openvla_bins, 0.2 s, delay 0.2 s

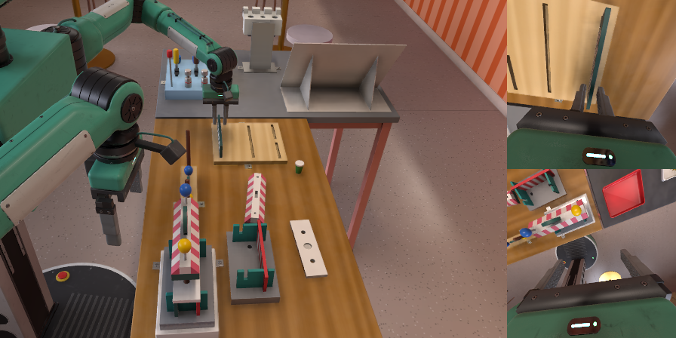R -207 67 735, -7 77 63, -8 63 -77, 110. L -109 -158 1470, -7 77 64, -99 1 -12, 21. Base. Camera 890, 7 -77 -63

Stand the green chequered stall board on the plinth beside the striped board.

128 128 128 128 128 128 255 128 133 132 128 128 128 50 128 128 128
